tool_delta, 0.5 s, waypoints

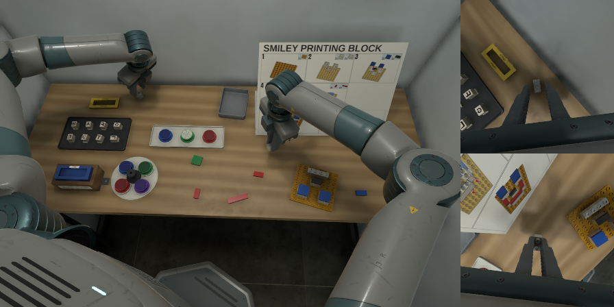R 111 804 459, 0 100 1, 43 1 -90, 14. L -352 829 706, -31 93 21, 57 0 82, 34. Base. Camera 878, -2 88 47, 100 3 0

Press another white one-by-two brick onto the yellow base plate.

R590648493499500423486 L500500500 B500500500
